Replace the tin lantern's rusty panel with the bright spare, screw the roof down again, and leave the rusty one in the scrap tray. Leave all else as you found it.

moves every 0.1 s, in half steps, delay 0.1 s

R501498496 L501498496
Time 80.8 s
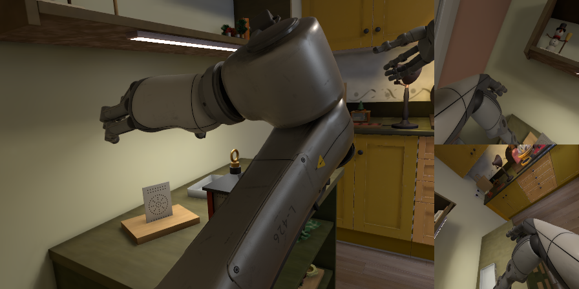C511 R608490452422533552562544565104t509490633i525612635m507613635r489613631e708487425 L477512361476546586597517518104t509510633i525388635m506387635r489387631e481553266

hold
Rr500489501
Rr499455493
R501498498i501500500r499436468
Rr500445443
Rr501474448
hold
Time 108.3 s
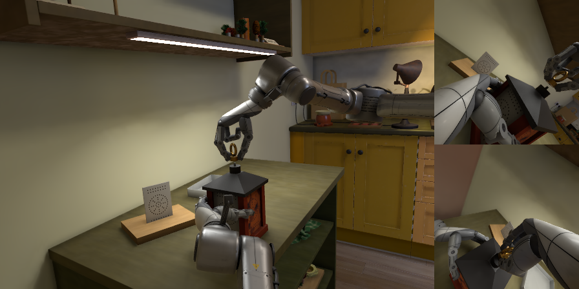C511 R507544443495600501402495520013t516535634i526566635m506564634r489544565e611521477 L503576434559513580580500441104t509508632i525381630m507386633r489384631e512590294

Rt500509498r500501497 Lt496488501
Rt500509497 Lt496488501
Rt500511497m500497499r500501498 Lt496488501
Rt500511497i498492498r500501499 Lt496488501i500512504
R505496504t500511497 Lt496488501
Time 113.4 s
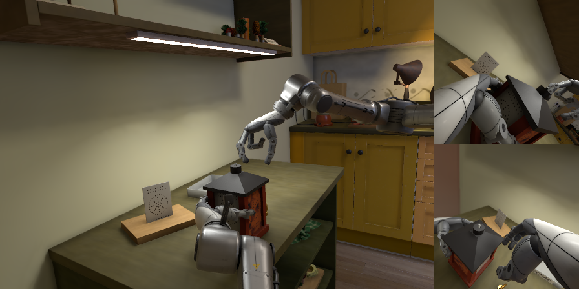C511 R523551460486596476407495535046t514520634i526582635m507582635r489543571e637532485 L503576434559513580580500441104t509510632i525383631m507387634r489385631e512590294

R444450437479526505500 Lt496486502r500506501
R447474440481524506500 Lt496486502
R460496453486518503500 Lt496487502i500510503m500503500
R478508468490512503500 Lt496486502r501507502
R491510484495506502500 Lt496486502
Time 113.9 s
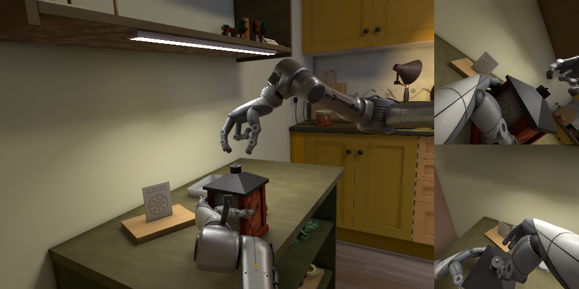C511 R509541445476590464416499555046t514520634i526582635m507582635r489543571e620531481 L503576434559513580580500440104t509510632i525382631m507387634r489385630e512590294

Lt496486502
Lt496486501r500506501
Lt496486501
Lt496487501
R503502499t501503500i500498500m500497500 Lt496488501r500508502
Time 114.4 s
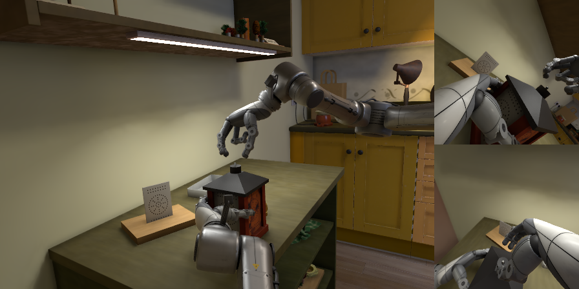C511 R508543443474589463418500557046t514520634i526582635m507582635r489543571e619533480 L503576434559513580580500441104t509509632i525382630m507386634r489384630e512590294

R503508499t501505500i500496500m500495500 Lt496488501
R503516499 Lt496488501
R504526500t500501500i499500500m500499500 Lt496488501
R504534500t500507499i499497500m500497499r500500499 Lt496488501
R503534499t500501500i500498500m500499500r501500500 Lt496488501
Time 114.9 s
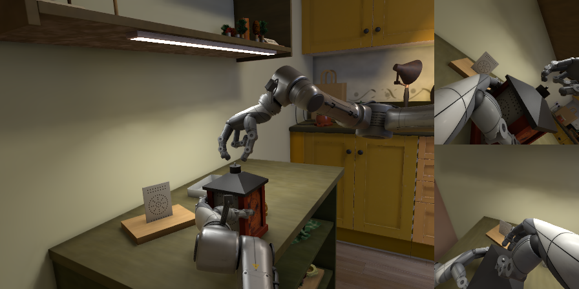C511 R508546443474589463418500557038t514524634i526578635m507577635r489543571e619535480 L503576434559513580580500440104t509508632i525381630m507386634r489384630e512590294

R501528498t500505499i500497500m500497500r500500499 Lt496488501
R503518499t500497501i500500501m500501501r500500501 Lt496488501
R503510499 Lt496488501
Lt496488501
Rt500499500 Lt496488501
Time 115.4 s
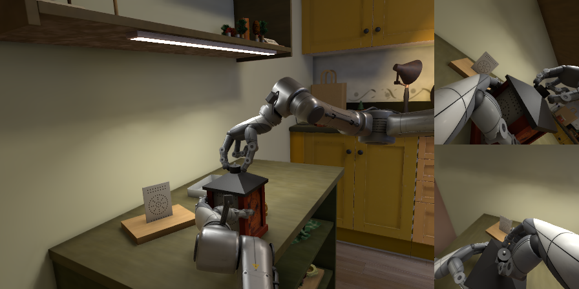C511 R508553443474589463418500557035t514526634i525577636m507576635r489543571e621539480 L503576434559513580580500440104t509508632i525381630m507386634r489384630e512590294

Rt500502500i500496500 Lt496488501
Rt501506500i500493499 Lt496488501
Ri500492499 Lt496488501
Rt501505500i500493500 Lt496488501
Rt500501500i500498500m500499500 Lt496488501
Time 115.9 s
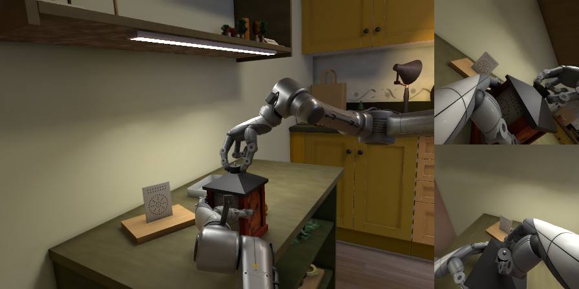C511 R508553443474589463418500557029t515529634i525571635m507577635r489543572e621539480 L503576434559513580580500440104t509508632i525381630m507386634r489384630e512590294

Rt501507498i500498499m500496499r500500499 Lt496488501
Rt501515496i499494498m500492498r500500497 Lt496488501
Rt502521494i499491497m500490497 Lt496488501
Rt502519494r500500497 Lt496488501
R503494499t502520494i499490497m499491497r500500497 Lt496488501
